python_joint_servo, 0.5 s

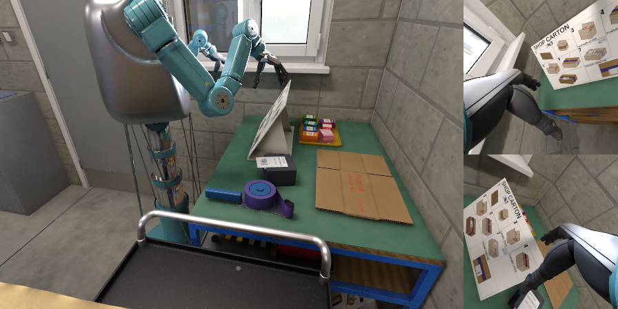R joints 31 11 -27 121 6 -109 30, 453 -135 1149, 0 0 -100, 100 0 0, 96, tips 15 -12 123, 21 106 124, 4 106 125. L joints 5 12 -13 141 3 -106 18, 359 198 1104, 0 0 -100, -100 0 0, 96, tips 15 12 123, 21 -106 124, 4 -106 125. Torso joints 497. Base. Camera 21 -1069 1409, 24 84 -49, 96 -29 -3
right.servo_j([0.539, 0.184, -0.464, 2.111, 0.109, -1.910, 0.521])
right.gripper.move(0.096)
right.move_thumb(0.015, -0.012, 0.123)
right.move_index(0.021, 0.106, 0.124)
right.move_middle(0.004, 0.106, 0.125)
left.servo_j([0.080, 0.213, -0.223, 2.468, 0.052, -1.844, 0.318])
left.gripper.move(0.096)
left.move_thumb(0.015, 0.012, 0.123)
left.move_index(0.021, -0.106, 0.124)
left.move_middle(0.004, -0.106, 0.125)
torso.move(0.497)
base.move(0.000, 0.000, 0.000)

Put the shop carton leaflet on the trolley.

right.servo_j([0.537, 0.184, -0.463, 2.113, 0.109, -1.909, 0.522])
left.servo_j([0.081, 0.213, -0.224, 2.468, 0.050, -1.846, 0.318])
base.move(0.002, 0.002, 0.103)
